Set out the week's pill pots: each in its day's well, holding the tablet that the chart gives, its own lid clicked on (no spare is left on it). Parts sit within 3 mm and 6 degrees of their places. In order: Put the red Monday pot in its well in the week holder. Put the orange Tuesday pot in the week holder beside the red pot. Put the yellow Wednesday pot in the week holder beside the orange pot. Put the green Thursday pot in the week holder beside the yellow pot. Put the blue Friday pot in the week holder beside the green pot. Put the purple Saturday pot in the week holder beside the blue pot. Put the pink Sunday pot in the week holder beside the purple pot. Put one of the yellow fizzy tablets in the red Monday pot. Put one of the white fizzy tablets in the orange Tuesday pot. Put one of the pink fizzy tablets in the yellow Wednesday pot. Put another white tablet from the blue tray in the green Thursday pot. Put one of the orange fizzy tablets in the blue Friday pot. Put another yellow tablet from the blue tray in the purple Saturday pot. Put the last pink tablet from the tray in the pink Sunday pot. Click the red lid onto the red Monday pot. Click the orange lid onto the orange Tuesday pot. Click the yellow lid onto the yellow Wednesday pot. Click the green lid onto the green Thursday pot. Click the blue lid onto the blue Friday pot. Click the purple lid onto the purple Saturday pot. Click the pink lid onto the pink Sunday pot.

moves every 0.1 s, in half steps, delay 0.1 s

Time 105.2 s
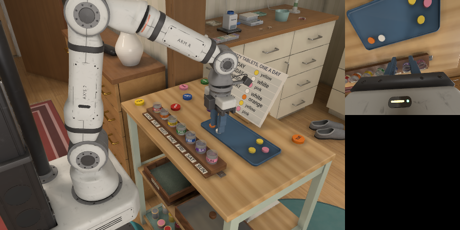C533 R536635440499600500539500408033e453539424

R590534483
R590538483
R579538484
R555534490
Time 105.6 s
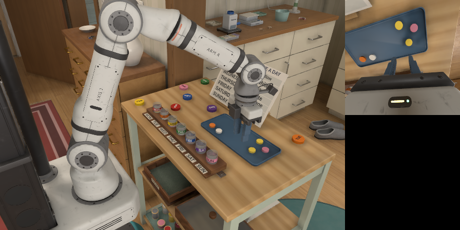C533 R554642436499600500539500408033e471544425

R532526495
R512514498
hold
hold
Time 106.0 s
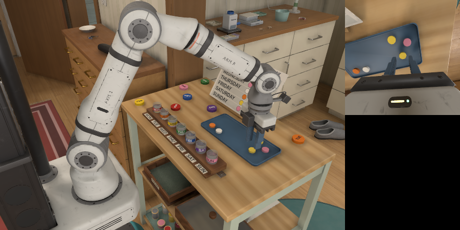C533 R562647435499600500539500408033e480548426

R500502500
R500504500
R500512500
R498520500
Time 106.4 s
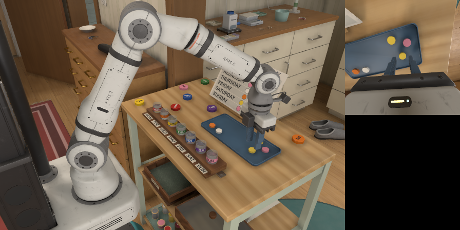C533 R563647435500600500539500408033e480548426

R498526500
R498528500
R500524500
R500516500
